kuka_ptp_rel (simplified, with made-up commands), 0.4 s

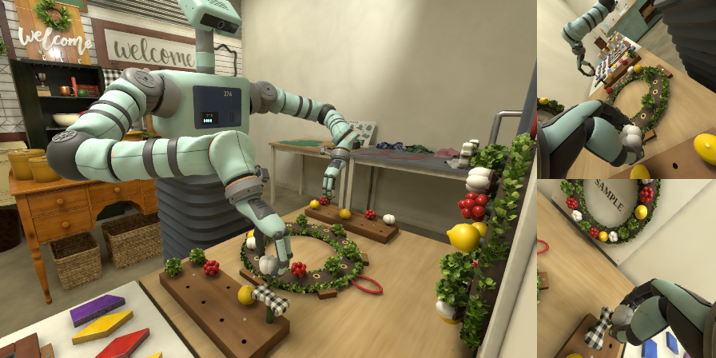R joints 46 50 -44 96 61 -84 78, 559 -239 141, 0 0 -100, 100 -8 0, 29, tips 13 18 104, 18 59 105, 3 60 106. L joints 40 72 -55 113 107 -53 -23, 391 215 116, 0 0 -100, -26 96 0, 30, tips 13 -18 104, 18 -61 105, 4 -60 105. Torso joints 329. Base. Camera 824 -510 396, -68 68 -27, 71 71 0

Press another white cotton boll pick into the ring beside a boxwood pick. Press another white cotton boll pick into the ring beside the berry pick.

R: PTP_REL {A1 4.72, A2 -12.24, A3 -4.12, A4 -0.51, A5 -2.95, A6 -11.19, A7 12.16}
R: GRIP(14.5)
L: PTP_REL {A1 6.36, A2 -9.30, A3 -2.95, A4 -4.68, A5 -5.09, A6 -2.77, A7 8.16}
L: GRIP(15.2)
